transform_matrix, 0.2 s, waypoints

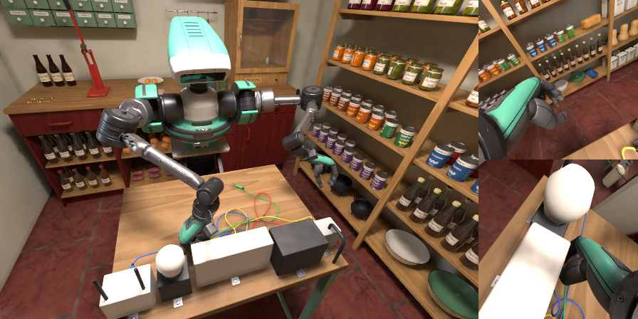R 591 -90 43, 9 34 -94, -9 -93 -35, 2, tips 11 40 122, 26 58 127, 5 55 126, -10 43 56, -22 41 51. L 480 409 109, 31 16 -94, -6 -98 -19, 23, tips 15 -27 125, 24 -66 126, 6 -66 125, -10 -40 66, -21 -39 59. Base. Camera 980 -131 658, -77 28 -58, 30 95 5
right matrix: 0.992 -0.089 0.094 0.591 -0.116 -0.934 0.337 -0.090 0.058 -0.345 -0.937 0.043; gripper: 0.002; thumb: 0.011 0.040 0.122; index: 0.026 0.058 0.127; middle: 0.005 0.055 0.126; ring: -0.010 0.043 0.056; little: -0.022 0.041 0.051
left matrix: 0.948 -0.060 0.312 0.480 -0.115 -0.980 0.160 0.409 0.296 -0.188 -0.936 0.109; gripper: 0.023; thumb: 0.015 -0.027 0.125; index: 0.024 -0.066 0.126; middle: 0.006 -0.066 0.125; ring: -0.010 -0.040 0.066; little: -0.021 -0.039 0.059
base: 0.000 0.000 0.000

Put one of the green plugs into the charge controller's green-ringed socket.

right matrix: 0.991 -0.077 0.107 0.591 -0.110 -0.934 0.340 -0.091 0.074 -0.349 -0.934 0.045; gripper: 0.000; thumb: 0.020 0.075 0.103; index: 0.018 0.031 0.115; middle: 0.004 0.033 0.112; little: -0.021 0.041 0.051
left matrix: 0.949 -0.060 0.310 0.482 -0.114 -0.981 0.160 0.409 0.294 -0.187 -0.937 0.108; thumb: 0.015 -0.027 0.124
